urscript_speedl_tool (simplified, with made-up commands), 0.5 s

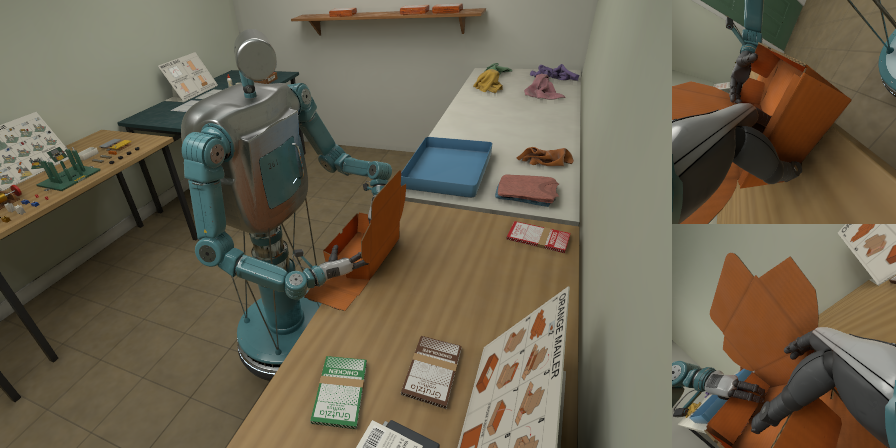R -28 845 1118, 41 5 91, 91 -9 -41, 96, tips 15 -12 123, 21 106 124, 4 106 125. L 91 903 1286, 32 93 -16, 48 -1 88, 33, tips 15 -24 124, 21 -73 126, 4 -71 126. Base. Camera 1686, -5 55 83, 100 9 0

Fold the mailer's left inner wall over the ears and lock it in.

right: speedl(in_tool([0.000, 0.000, 0.000, 0.00, 0.00, 0.00]), a=5)
right: rq_move(0)
right: set_thumb([0.003, 0.000, 0.000])
right: set_index([0.000, 0.000, 0.000])
right: set_middle([0.000, 0.000, 0.000])
left: speedl(in_tool([-0.002, 0.009, -0.002, 0.17, -0.04, 0.02]), a=5)
left: rq_move(185)
left: set_thumb([0.001, -0.013, 0.000])
left: set_index([0.000, 0.000, 0.000])
left: set_middle([0.000, -0.007, 0.000])
set_base([0.000, 0.000, 0.000])
